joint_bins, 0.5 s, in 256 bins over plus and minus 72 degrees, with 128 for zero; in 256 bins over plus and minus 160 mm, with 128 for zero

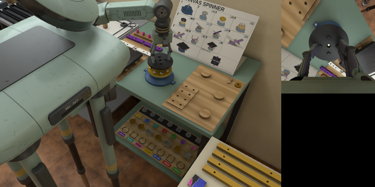R joints -59 106 67 121 64 100 68, 596 -35 119, 0 0 -100, -71 70 0, 62. Torso joints 618. Base. Camera -212 -548 836, 55 44 -71, 61 -79 -1

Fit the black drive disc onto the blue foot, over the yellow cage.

128 127 129 129 129 127 128 106 128 128 128 128
